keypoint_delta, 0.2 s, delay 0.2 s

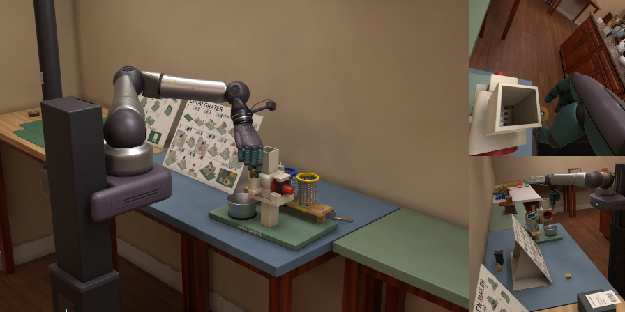R 57 659 1797, 0 100 -1, 30 -1 -95, 28, tips 15 17 124, 15 77 125, 7 43 74, -10 40 66, -21 40 59. Base. Camera 1759, 0 32 95, 100 0 0

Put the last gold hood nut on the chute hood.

R481481527491500502508500499t499500500i500500500m500500499r500500500l500500500 B500500500
